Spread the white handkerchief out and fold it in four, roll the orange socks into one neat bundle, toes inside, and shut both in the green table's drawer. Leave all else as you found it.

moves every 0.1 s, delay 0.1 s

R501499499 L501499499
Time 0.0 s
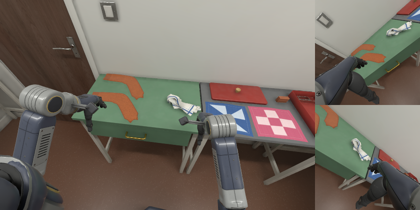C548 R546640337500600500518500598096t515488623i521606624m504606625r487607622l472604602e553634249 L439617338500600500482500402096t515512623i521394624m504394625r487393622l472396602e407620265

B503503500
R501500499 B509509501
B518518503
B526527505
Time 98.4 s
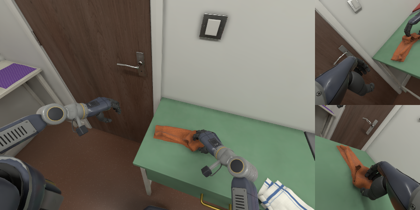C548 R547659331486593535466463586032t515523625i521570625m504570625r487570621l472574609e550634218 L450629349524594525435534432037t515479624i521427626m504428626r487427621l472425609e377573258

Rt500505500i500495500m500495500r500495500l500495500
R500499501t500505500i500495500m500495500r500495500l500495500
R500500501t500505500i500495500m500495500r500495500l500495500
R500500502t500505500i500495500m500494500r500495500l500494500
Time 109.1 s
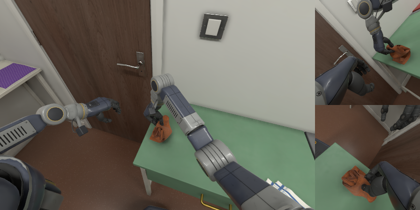C548 R500646350546588487415548523004t516532625i522552626m504549626r488547621l473549609e542607291 L450629349524594525435534432037t515479624i521427626m504428626r487427621l472425609e377573257

R486509504498492493500
R490507503500494496500
R494504501500496498500
R498502499500498499500
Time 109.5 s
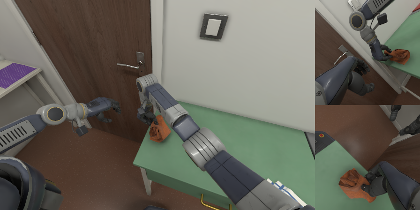C548 R494649353556582491419557513003t517532625i522552626m504549626r488547621l473549609e533597295 L451629349524594525435534432037t515479624i521427626m504428626r487427621l472425609e377573257

hold
hold
R501499499
hold
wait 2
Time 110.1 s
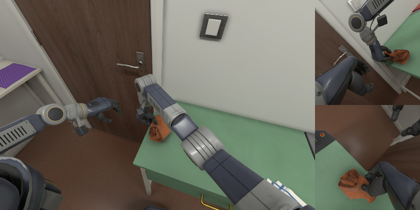C548 R494650353556582491419557512003t517532625i522552626m504548626r488547621l473549609e531595295 L451629349524594525435534432037t515479624i521427626m504428626r487427621l472425609e377573257

hold
R500499499t500514496i499496498m500499499r499505501l498504501
R499498499t499497499i499513501m499517501r498518503l496516503
R498497499501500501500t498479500i500528502m500534501r499535502l498533501
R497496499501500502500t499473499i499529500m500535499r500533500l500531500
R496496499500500502500t499475499i499521498m501523498r501521498l502522498
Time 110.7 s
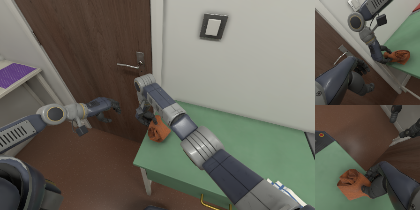C548 R493649353556583492418556512033t515522625i522570628m503571627r486571624l469572612e531595295 L451629349524594525435534432037t515479624i521427626m504428626r487427621l472425609e377573257

R496495500500500502500t500488499i499513498m501511498r501510498l502512497
R496495499501500503500r501506499l502506498
R495493499501500505500m500502500
R496490499501501509500
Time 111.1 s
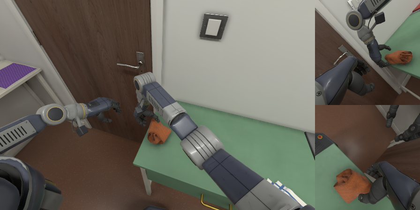C548 R490647353552585492416553513068t515505624i521587626m504588625r487587622l472587610e531595295 L451629349524594525435534432037t515479624i521427626m504428626r487427621l472425609e377573257

R498486499503502514500l500503499
R506485498504504519500
R517485496505508522500
R529487493507512524500
